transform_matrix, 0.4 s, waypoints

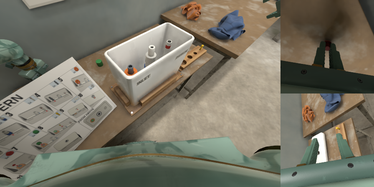R 536 -458 370, 75 -33 -57, -65 -49 -58, 41. L 573 527 29, 0 0 -100, 96 -27 0, 10. Base. Camera 184 -5 504, 47 -4 -88, -8 -100 0
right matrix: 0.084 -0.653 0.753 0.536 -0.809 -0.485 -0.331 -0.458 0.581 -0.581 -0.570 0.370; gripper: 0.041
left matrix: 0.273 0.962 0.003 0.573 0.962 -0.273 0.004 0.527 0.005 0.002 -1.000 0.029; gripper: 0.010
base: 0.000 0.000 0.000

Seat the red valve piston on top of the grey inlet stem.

right matrix: 0.084 -0.653 0.753 0.536 -0.810 -0.485 -0.330 -0.458 0.581 -0.582 -0.569 0.370
left matrix: 0.272 0.962 0.004 0.557 0.962 -0.272 0.004 0.452 0.005 0.003 -1.000 0.151; gripper: 0.000
